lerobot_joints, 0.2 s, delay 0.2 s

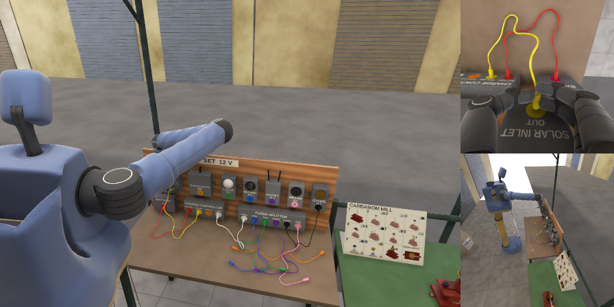R joints 92 27 -110 100 -69 -9 79, 781 -96 203, 13 -2 -99, 12 99 0, 2, tips 0 -15 159, 15 6 161, -15 13 161. Torso joints 915. Base. Camera -585 -667 1197, 88 12 -46, 13 -99 -1
{"j1.pos": 92.1, "j2.pos": 27.2, "j3.pos": -110.5, "j4.pos": 99.7, "j5.pos": -69.3, "j6.pos": -8.8, "j7.pos": 78.8, "grip.pos": 1, "thumb_x.pos": 0.0, "thumb_y.pos": -15.2, "thumb_z.pos": 159.5, "index_x.pos": 15.2, "index_y.pos": 5.8, "index_z.pos": 160.8, "middle_x.pos": -15.2, "middle_y.pos": 13.4, "middle_z.pos": 161.4, "t1.pos": 914.8, "forward.pos": 0.0, "left.pos": 0.0, "turn_left.pos": 0.0}

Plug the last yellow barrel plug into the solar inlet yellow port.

{"j1.pos": 92.2, "j2.pos": 27.0, "j3.pos": -110.5, "j4.pos": 99.2, "j5.pos": -69.5, "j6.pos": -8.6, "j7.pos": 78.7, "grip.pos": 0, "thumb_x.pos": 0.0, "thumb_y.pos": 0.9, "thumb_z.pos": 149.5, "index_x.pos": 15.2, "index_y.pos": -6.7, "index_z.pos": 152.7, "middle_x.pos": -15.2, "middle_y.pos": -1.1, "middle_z.pos": 153.4, "t1.pos": 914.9, "forward.pos": -0.1, "left.pos": 0.0, "turn_left.pos": 0.0}
